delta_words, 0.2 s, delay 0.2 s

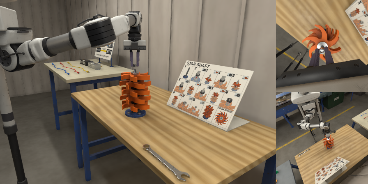R -17 170 1077, 0 100 0, 100 0 2, 18. Base. Camera 446, 0 29 96, 100 0 0

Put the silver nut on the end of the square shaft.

R down 3 near 1 tipaway 0 close 18
